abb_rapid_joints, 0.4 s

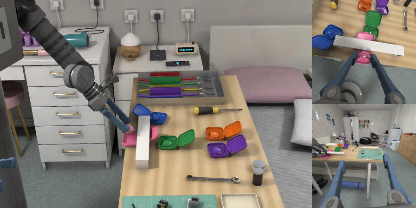R joints -31 25 34 120 120 -49 115, 439 -402 947, 90 42 -7, 43 -89 17, 124. L joints 35 13 -53 108 50 -136 -59, 563 90 857, 58 23 -78, 37 -93 0, 43. Camera 1228 -1167 1695, -35 81 -47, 92 38 -3
T_ROB_R: MoveAbsJ [-30.5,24.8,34.2,119.9,119.7,-48.7,115.5], vmax, fine, tool0;
T_ROB_R: g_MoveTo 124.0;
T_ROB_L: MoveAbsJ [34.8,13.3,-52.6,108.0,49.8,-136.2,-58.8], vmax, fine, tool0;
T_ROB_L: g_MoveTo 43.4;

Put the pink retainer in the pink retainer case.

T_ROB_L: MoveAbsJ [34.3,13.1,-51.6,108.0,51.2,-136.9,-59.0], vmax, fine, tool0;
T_ROB_L: g_MoveTo 39.6;
